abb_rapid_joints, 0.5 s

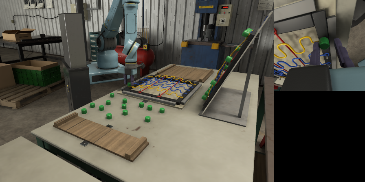R joints 79 35 -11 135 28 14 26, 71 -356 38, 0 0 -100, -51 86 0, 32. Torso joints 546. Base. Camera -365 -1263 375, 43 83 -36, 89 -46 0
MoveAbsJ [79.4,35.0,-10.7,135.4,28.2,13.7,26.4], vmax, fine, tool0;
g_MoveTo 32.2;
Set_torso [546.3];
Set_base [0.0,0.0,0.0];

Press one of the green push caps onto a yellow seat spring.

MoveAbsJ [78.3,32.3,-15.1,133.6,23.8,19.7,25.3], vmax, fine, tool0;
